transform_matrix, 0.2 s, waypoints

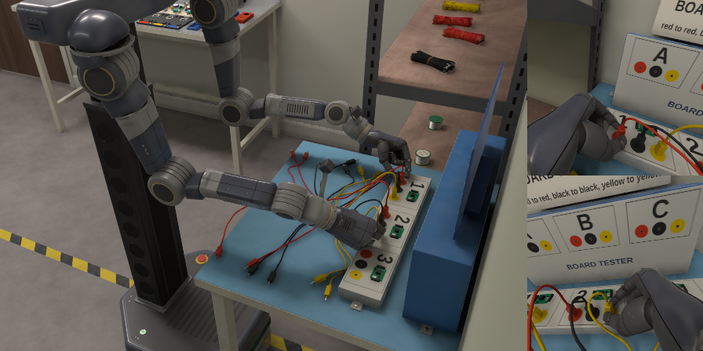R 623 -42 48, 22 69 -69, 96 -26 5, 5, tips 17 34 125, 16 61 126, 6 45 63, -10 43 56, -22 42 51. L 620 188 47, 50 -57 -65, -81 -57 -12, 4, tips 18 -35 124, 16 -62 127, 6 -45 63, -10 -43 56, -22 -42 51. Base. Camera 850 -964 896, -39 70 -59, 89 45 -5
right matrix: 0.148 0.964 0.220 0.623 0.671 -0.261 0.694 -0.042 0.727 0.045 -0.686 0.048; gripper: 0.005; thumb: 0.017 0.034 0.125; index: 0.016 0.061 0.126; middle: 0.006 0.045 0.063; ring: -0.010 0.043 0.056; little: -0.022 0.042 0.051
left matrix: 0.305 -0.813 0.496 0.620 -0.589 -0.571 -0.572 0.188 0.748 -0.118 -0.653 0.047; gripper: 0.004; thumb: 0.018 -0.035 0.124; index: 0.016 -0.062 0.127; middle: 0.006 -0.045 0.063; ring: -0.010 -0.043 0.056; little: -0.022 -0.042 0.051
base: 0.000 0.000 0.000

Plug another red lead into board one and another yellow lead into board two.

right matrix: 0.150 0.964 0.220 0.624 0.671 -0.263 0.693 -0.042 0.726 0.044 -0.686 0.048; gripper: 0.010; thumb: 0.015 0.030 0.125; index: 0.016 0.065 0.125; middle: 0.006 0.044 0.068; ring: -0.010 0.042 0.060; little: -0.021 0.039 0.055
left matrix: 0.304 -0.812 0.498 0.621 -0.589 -0.571 -0.572 0.188 0.749 -0.119 -0.652 0.047; gripper: 0.010; thumb: 0.016 -0.029 0.124; index: 0.015 -0.064 0.126; middle: 0.006 -0.042 0.068; ring: -0.010 -0.042 0.060; little: -0.022 -0.041 0.054
